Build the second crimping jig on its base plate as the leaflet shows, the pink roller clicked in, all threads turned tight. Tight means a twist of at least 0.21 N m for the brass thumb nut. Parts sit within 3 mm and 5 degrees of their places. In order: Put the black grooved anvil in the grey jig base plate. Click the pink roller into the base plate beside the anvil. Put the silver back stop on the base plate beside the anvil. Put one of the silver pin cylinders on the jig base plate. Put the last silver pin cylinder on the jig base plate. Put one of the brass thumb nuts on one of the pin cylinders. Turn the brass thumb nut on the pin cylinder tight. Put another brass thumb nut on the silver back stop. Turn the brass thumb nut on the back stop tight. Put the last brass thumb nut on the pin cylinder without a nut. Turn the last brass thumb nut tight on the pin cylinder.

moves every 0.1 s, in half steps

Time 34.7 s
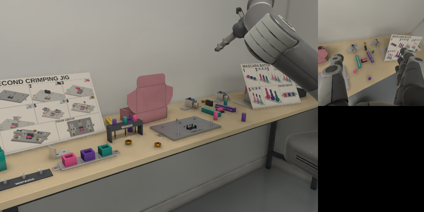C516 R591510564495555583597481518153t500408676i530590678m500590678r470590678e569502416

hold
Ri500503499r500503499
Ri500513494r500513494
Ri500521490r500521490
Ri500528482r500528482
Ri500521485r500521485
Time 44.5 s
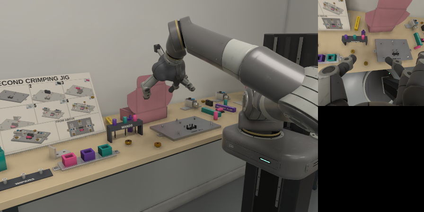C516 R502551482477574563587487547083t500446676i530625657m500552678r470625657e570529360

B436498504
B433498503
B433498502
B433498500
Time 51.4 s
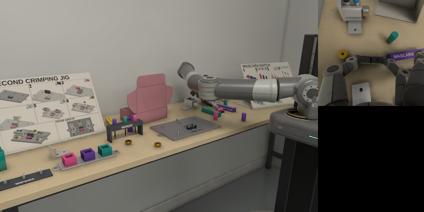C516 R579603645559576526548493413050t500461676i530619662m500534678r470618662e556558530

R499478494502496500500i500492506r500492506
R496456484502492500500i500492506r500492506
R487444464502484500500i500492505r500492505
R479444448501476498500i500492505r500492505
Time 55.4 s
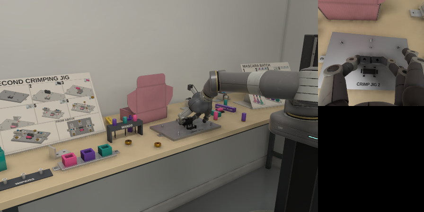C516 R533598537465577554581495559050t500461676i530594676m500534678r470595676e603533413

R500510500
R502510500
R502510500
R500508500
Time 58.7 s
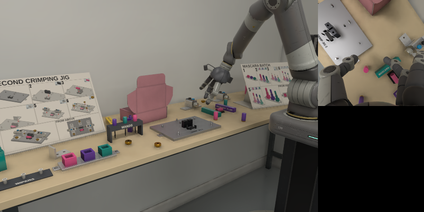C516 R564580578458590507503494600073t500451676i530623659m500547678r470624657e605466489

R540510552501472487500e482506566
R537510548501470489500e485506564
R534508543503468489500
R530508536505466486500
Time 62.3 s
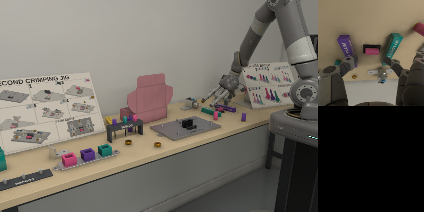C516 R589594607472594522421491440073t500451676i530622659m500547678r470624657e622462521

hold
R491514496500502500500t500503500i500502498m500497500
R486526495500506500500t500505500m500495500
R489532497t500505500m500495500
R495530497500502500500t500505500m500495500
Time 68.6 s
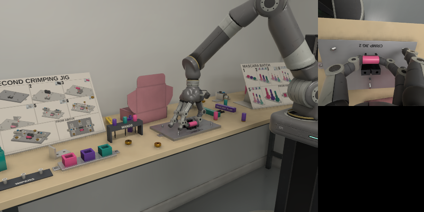C516 R537599531500599486418492444038t500468675i530594676m500528674r470602674e598469496

R503522503
R503506503500502494500
R501500504496502491500
R500498506488500486500
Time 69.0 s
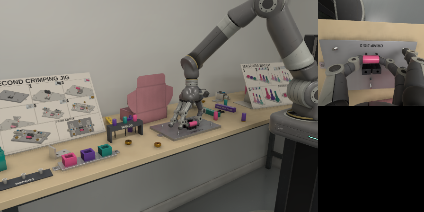C516 R537599532504599483417494444038t500468675i530594676m500529676r470603674e598470496

R497500505484500485500t500542480m500440464
R497502505484500487500
R500508502490500492500
R500516500
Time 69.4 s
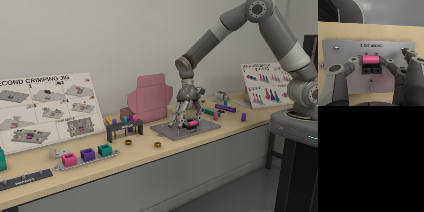C516 R537599532510596474417494445037t500468675i530594676m500528676r470603674e591474500

R502524500
R502530500
R504534499
R504538499m500441467
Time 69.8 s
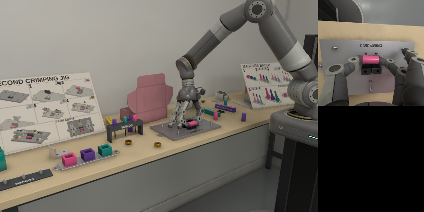C516 R536599532509596473417492445037t500467675i530594676m500528674r470603674e590474501

R504540499
hold
R504542499
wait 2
R504522499e487510489
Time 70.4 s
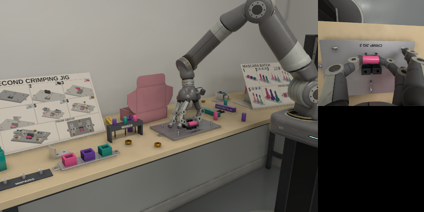C516 R536599532509596473417492445037t500467675i530594676m500528674r470603674e590474501

R504506499
R503500497506500499500
R505498497509500502500
R505498495511500503500m500440464
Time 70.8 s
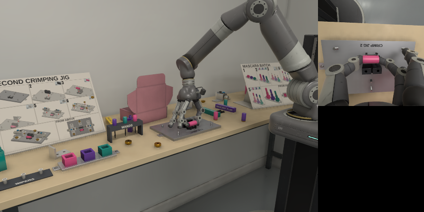C516 R537599532508597476417494445038t500468675i530594676m500528676r470603674e592473498

R501502498509498504500
R500506498505498503500
R500514500
R500522500
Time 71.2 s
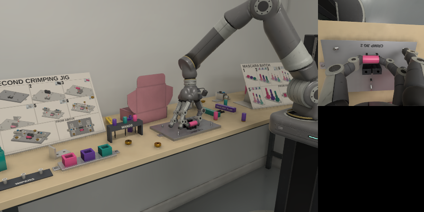C516 R537599532506598480417494444038t500467675i530594676m500528676r470603674e594472497

R500528498
R500534498
R500538498
R499540496
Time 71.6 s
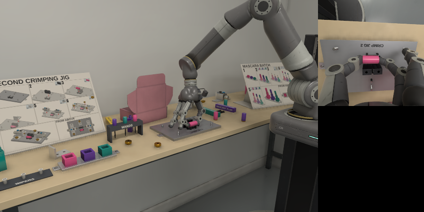C516 R537599532505598480417493445037t500467674i530594676m500528675r470603674e594472497

Rm500441466
hold
R500540498
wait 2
R499522496
R499506496501500498500
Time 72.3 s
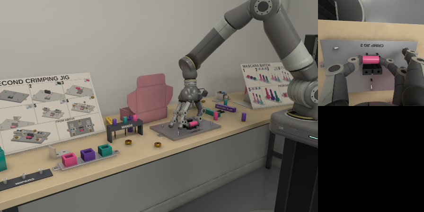C516 R537599532505598480417493445037t500467674i530594676m500528675r470603674e594472497

R501500496507500502500
R502496493515500509500
R502496493517500512500
R501500496516498513500m500441464
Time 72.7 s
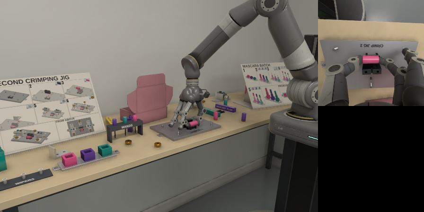C516 R537599531501599489417494444038t500467675i530594676m500528676r470603674e600469494

R501506498
R502512500502500501500
R500520500
R500528498
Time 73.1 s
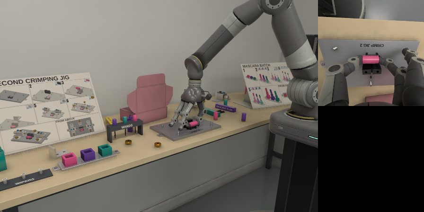C516 R537599531497600493418493444038t500467674i530594676m500528675r470603674e601467493

R500532498
R500538498501500498500
R500540498
hold
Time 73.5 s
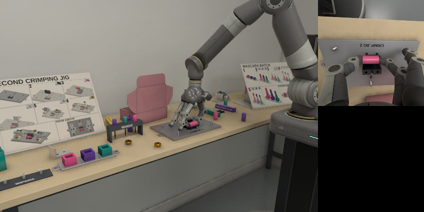C516 R537599531496600494417493444037t500467674i530594676m500528675r470603674e601467493

hold
R500520498
R500502498
R500500500
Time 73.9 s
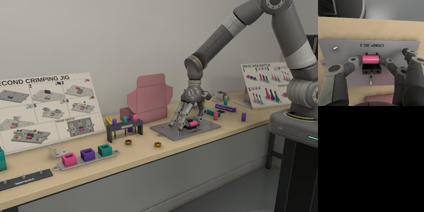C516 R537599531497600494418494444038t500467674i530594676m500528675r470603674e602467493

hold
R500500500
hold
Rt500534487m500453477r500504497
Rt500512497m500482495r500502499
Rt500499500m500500501r500501500
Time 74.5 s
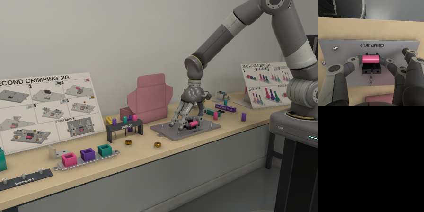C516 R537599531498600493417494444039t500466675i530594676m500528676r470602674e602467493

Rt500498500m500502500
Rt500498500m500503500
Rr500499500
Rt500499500i500506497m500505501r500504498
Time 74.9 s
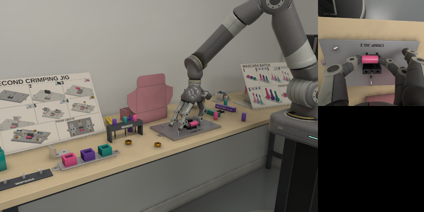C516 R537599531498600493417494444043t500462675i530594676m500529675r470602674e602467493

Rr500503499
Ri500505498m500506501r500501500
Rr500502499
Ri500502499m500505501r500502498
